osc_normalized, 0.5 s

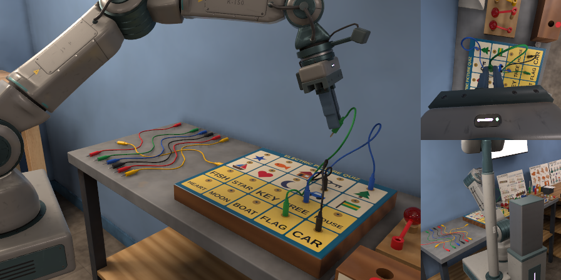R 658 -299 1013, 16 -32 -93, -89 -45 0, 9. Base. Camera 96 -759 1222, 48 81 -34, 86 -51 0

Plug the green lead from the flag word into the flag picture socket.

[0.045, -0.287, -0.388, -0.348, -0.199, 0.117, 1.00, 0.000, 0.000, 0.000]
